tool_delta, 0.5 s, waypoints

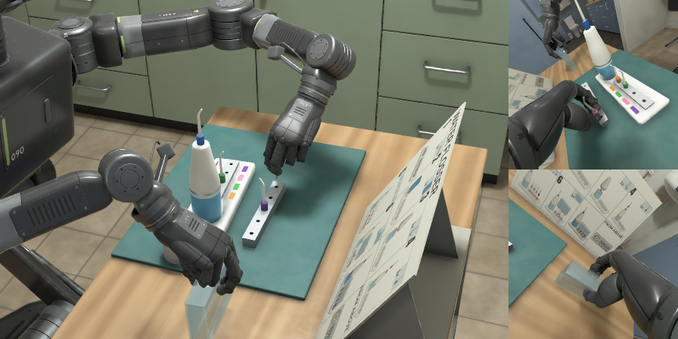R -99 847 861, 0 100 0, 96 0 -28, 28, tips 15 23 124, 23 67 125, 6 67 125, -10 43 56, -22 42 51. L 11 877 1196, -21 98 0, 47 10 88, 4, tips 15 -38 124, 24 -56 125, 6 -57 126, -10 -40 60, -21 -39 55. Base. Camera 954, -2 60 80, 100 4 0

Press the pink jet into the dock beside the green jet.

R502500499500500500485t501515496i499493499m500493497r500499500l500500500 L544587474510494446496t502479491i497511496m499512494r500499496l500500498 B500500500
